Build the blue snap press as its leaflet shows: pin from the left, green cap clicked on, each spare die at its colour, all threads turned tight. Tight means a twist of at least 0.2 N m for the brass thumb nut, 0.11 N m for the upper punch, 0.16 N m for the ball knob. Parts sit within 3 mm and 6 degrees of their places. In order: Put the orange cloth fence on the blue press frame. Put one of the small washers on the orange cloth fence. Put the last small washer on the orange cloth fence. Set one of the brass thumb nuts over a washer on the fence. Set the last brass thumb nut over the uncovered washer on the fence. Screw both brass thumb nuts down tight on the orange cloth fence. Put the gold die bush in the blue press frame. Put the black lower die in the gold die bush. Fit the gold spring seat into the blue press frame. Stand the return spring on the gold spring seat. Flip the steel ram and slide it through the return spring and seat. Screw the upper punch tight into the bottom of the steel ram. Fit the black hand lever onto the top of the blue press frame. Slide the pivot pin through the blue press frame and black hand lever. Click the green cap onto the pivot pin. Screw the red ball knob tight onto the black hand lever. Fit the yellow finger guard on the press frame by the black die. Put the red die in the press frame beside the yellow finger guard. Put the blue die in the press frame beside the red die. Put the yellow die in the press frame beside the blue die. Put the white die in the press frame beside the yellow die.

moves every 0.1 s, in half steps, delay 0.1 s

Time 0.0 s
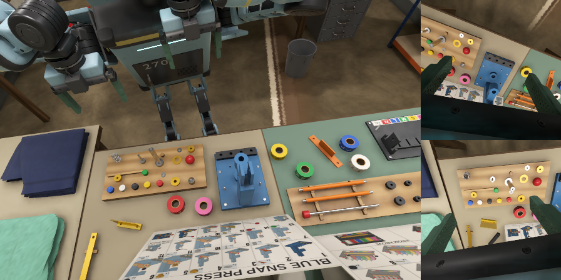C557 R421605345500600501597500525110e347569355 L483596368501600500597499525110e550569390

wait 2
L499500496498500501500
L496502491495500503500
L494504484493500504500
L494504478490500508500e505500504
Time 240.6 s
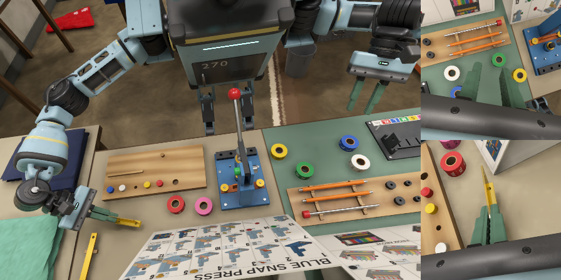C557 R420665289571570490486501401002e373622373 L581617336481585451407500537028e645605406

R598490558501490498500
R602498561501488498500
R602500561500488500500
R602498561500488500500
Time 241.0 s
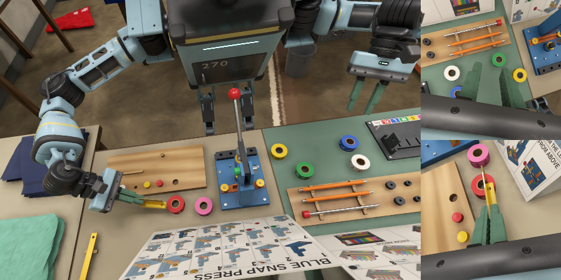C557 R441663302571570496493501400002e371621375 L581617336481585451407500537028e645605406

R604498561501488498500
R604498561501488498500
R602498561501488498500e517504476
R602496561501488498500e523502469
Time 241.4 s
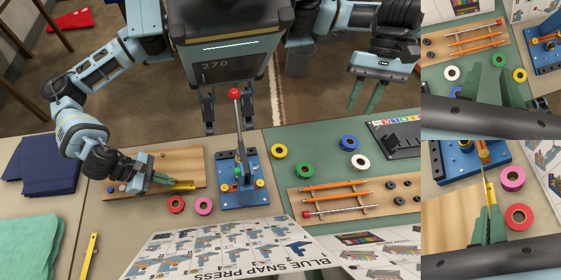C557 R463662316571570502502501400002e374622372 L581617336481585451407500537028e645605406

R602496561500490500500
R600498558500492500500
R597502553501492498500
R579508536501494498500
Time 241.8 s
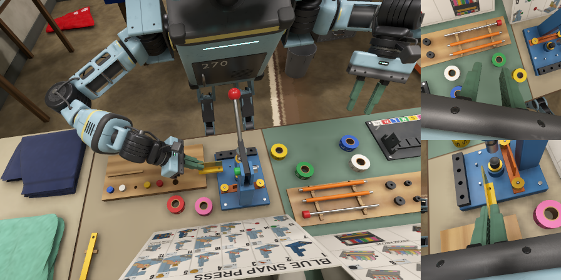C557 R485662329571570507509501400002e381625363 L581617337481585451407500537028e645605406

R555514519
R529512508
hold
hold
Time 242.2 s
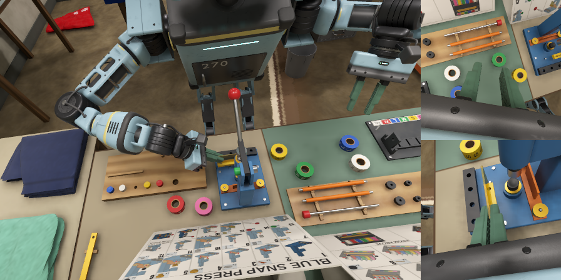C557 R496664333571570509511501401002e386627359 L581617336481585451407500537028e645605406

hold
R520502501
R541504503e528502474
R539510502
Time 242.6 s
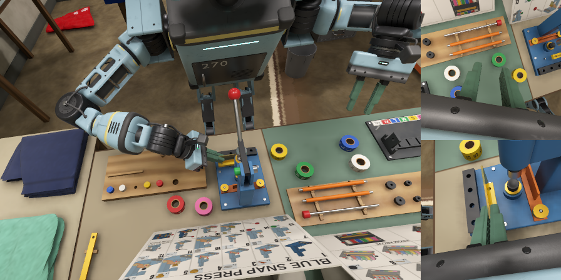C557 R499665333571570509511501401002e389628357 L581617337481585451407500537028e645605406

R523516500501500498500
R510516501
R502512501
R500510500
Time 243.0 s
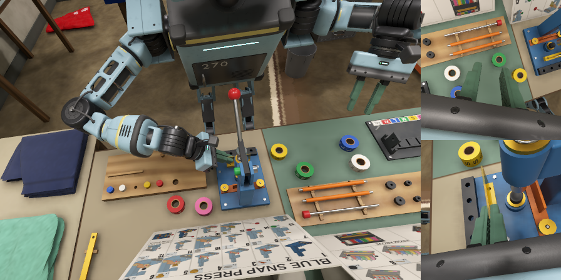C557 R503667333572569509511501401002e391630355 L581617336481585451407500537028e645605406

R500508500
R500506500
hold
hold
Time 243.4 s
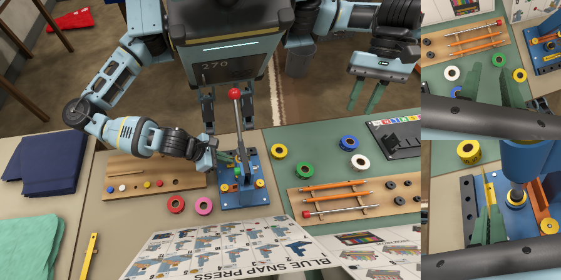C557 R503669333572569509511501401002e391630356 L581617336481585451407500537028e645605406

hold
R500506500
R500510500
hold
R500504500500500500516
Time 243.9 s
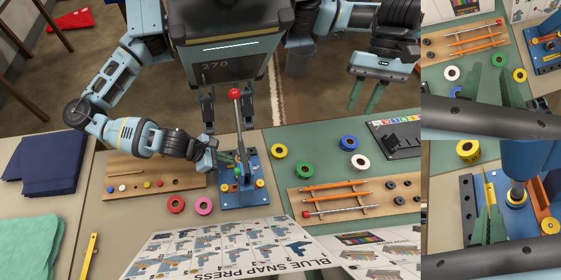C557 R503670333572569509511501401002e391631356 L581617337481585451407500537028e645605406

hold
hold
hold
hold
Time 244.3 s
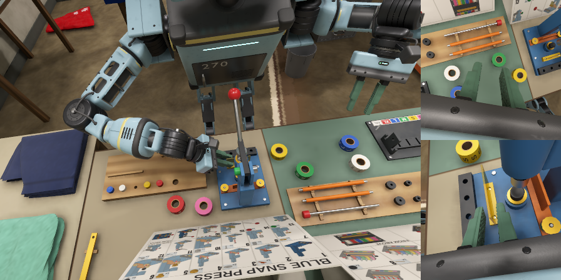C557 R503670333572569509511501401018e391631356 L581617337481585451407500537028e645605406

hold
R480480497
R460460495500500500516
R454454496
R460462495
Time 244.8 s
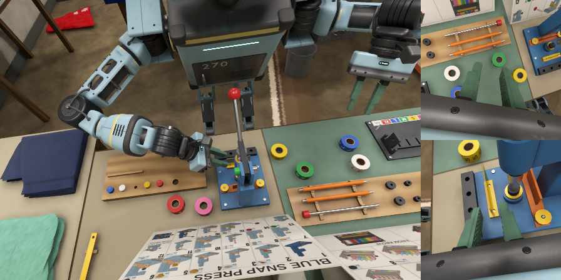C557 R496664332572569509511501401034e386627359 L581617337481585451407500537028e645605406

R476478496
hold
R500498500
hold
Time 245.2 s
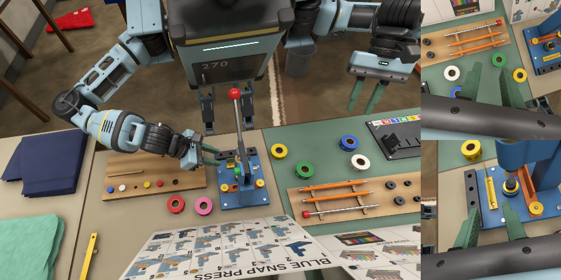C557 R493661332572569509511501401034e384626360 L581617336481585451407500537028e645605406

hold
hold
B496500500
B484500500
R501500504 B468500501
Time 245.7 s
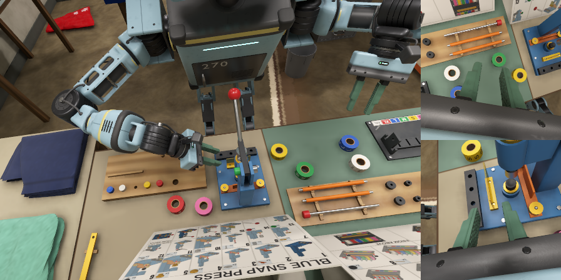C557 R493661332572569509511502401034e384626363 L581617337481585451407500537028e645605409

B455500501
B448500501
B448500501
B455500502
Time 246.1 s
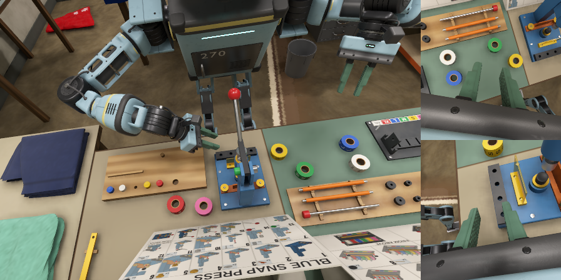C557 R491661353572569509512501401034e382626384 L579617358481585451407500537028e643605430

B468500501
B484500500
hold
hold
